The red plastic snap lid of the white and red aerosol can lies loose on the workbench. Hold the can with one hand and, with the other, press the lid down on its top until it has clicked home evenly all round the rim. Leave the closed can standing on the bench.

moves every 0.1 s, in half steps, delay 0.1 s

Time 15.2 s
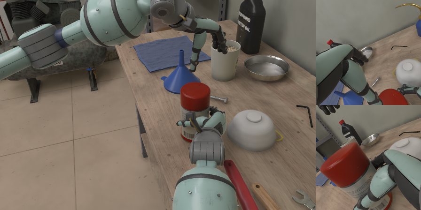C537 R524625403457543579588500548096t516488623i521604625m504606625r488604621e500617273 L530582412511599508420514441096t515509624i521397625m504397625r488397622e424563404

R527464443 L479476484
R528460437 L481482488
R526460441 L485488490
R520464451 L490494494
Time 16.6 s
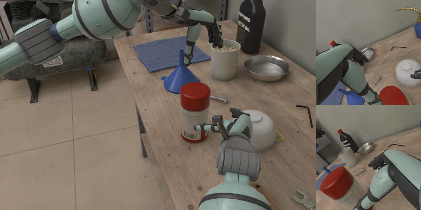C537 R534613386457543579588500548096t516488623i521604625m504606625r488607621e504610258 L527578410511599507420513441096t515509624i521397625m504397625r488397622e422561405

hold
hold
hold
hold
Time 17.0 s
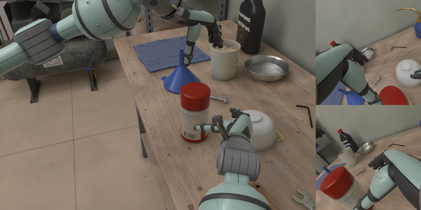C537 R534613386457543579588500548096t516488623i521604625m504606625r488607621e504610258 L527578410511599507420513441096t515509624i521397625m504397625r488397622e422561405

hold
hold
hold
hold
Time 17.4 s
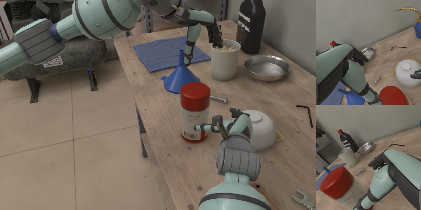C537 R534613386457543579588500548096t516488623i521604625m504606625r488607621e504610258 L527578410511599507420513441096t515509624i521397625m504397625r488397622e422561405

done
